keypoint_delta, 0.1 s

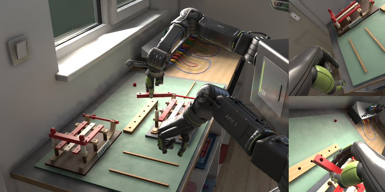R 13 608 1202, -2 100 1, -7 -1 100, 13, tips 15 32 124, 24 60 125, 6 60 125, -10 43 56, -22 42 51. L 69 577 765, 0 100 0, 95 0 -30, 17, tips 15 -24 124, 15 -70 126, 6 -44 74, -10 -40 66, -21 -40 59. Base. Camera 763, -1 46 89, 100 2 0

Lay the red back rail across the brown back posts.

R521484470500500511508500486t502516495i498491497m500492497r500500500l500500500 L500500500505500499496500501t500500500i500500500m500500500r500499500l500500500 B500500500
